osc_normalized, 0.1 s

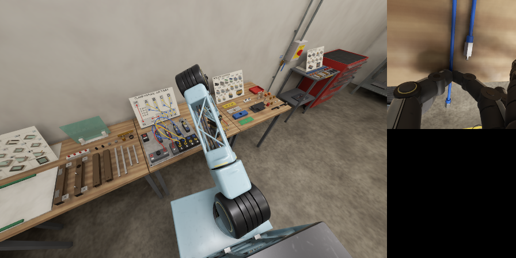R 655 -222 883, 4 -15 -99, 18 -97 16, 0, tips 0 -9 173, 30 108 170, 0 7 177, -30 94 176. Base. Head -17 49. Camera 15 180 1836, 63 -20 -75, -30 -96 0

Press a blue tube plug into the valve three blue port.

[0.000, 0.000, 0.000, 0.000, 0.000, 0.000, 1.00, 0.000, 0.000, 0.000, 0.000, 0.000, 0.000, 0.000, 0.000, 0.000, 0.000, 0.000, 0.000, 0.000, 0.000, 0.000, 0.000, 0.000]
